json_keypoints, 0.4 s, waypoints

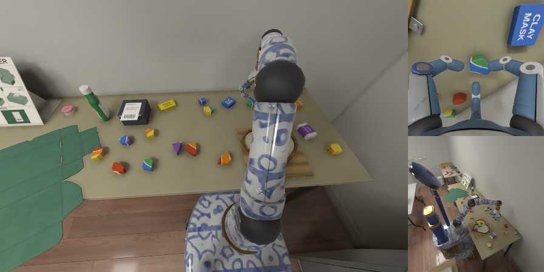R 575 -127 52, -1 -1 -100, 98 18 -1, 48, tips 0 -32 132, 27 16 133, -28 16 132. Base. Camera 13 146 535, 59 -4 -81, -6 -100 0
{"arm": {"points": [576.4, -126.2, 172.0, 542.0, -133.1, 52.4, 608.6, -120.7, 51.7], "thumb": [0.0, -31.8, 132.3], "index": [27.5, 15.8, 132.9], "middle": [-27.9, 16.1, 132.4]}, "base": [0.0, 0.0, 0.000]}

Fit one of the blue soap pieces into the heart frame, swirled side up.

{"arm": {"points": [580.9, -127.2, 170.3, 547.3, -134.2, 50.4, 613.9, -121.4, 50.2], "index": [27.6, 15.8, 132.8], "middle": [-28.0, 16.1, 132.3]}, "base": [0.0, 0.1, 0.000]}
